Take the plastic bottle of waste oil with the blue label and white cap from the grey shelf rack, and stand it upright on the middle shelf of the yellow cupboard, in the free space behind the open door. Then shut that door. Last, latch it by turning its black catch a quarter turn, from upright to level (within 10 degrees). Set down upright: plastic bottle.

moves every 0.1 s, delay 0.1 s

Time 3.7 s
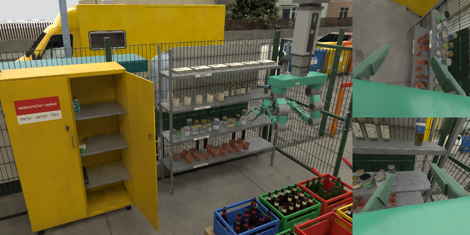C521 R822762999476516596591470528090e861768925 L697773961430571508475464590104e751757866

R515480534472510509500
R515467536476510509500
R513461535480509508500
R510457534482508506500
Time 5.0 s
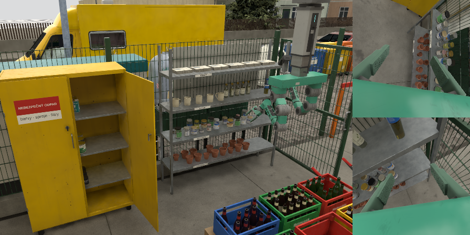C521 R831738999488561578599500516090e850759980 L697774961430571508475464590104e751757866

B523500500
B539501500
B552501500
B558501501
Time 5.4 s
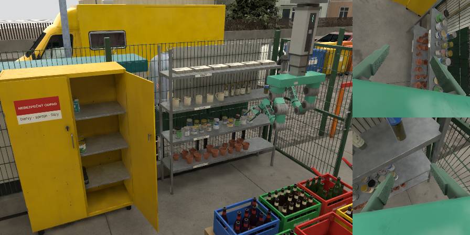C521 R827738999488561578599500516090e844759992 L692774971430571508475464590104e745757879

B557500501
B550500500
R501501499 B539501500
B524501500
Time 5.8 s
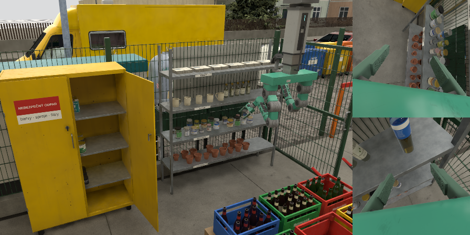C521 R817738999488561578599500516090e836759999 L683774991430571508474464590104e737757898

hold
hold
hold
hold
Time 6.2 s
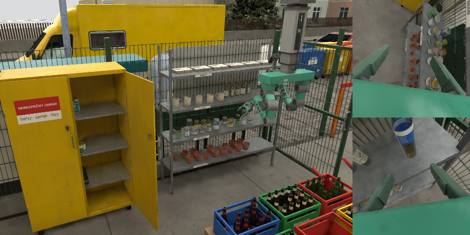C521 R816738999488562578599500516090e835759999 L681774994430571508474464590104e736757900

hold
hold
R499501508
R497502518
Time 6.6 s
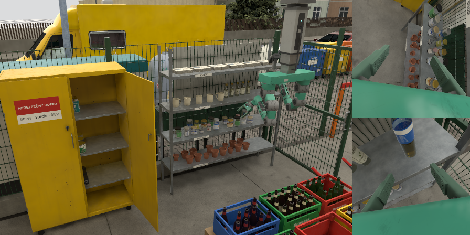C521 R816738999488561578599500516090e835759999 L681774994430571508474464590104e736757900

R495503531
R494503539
R494503544
R494503545
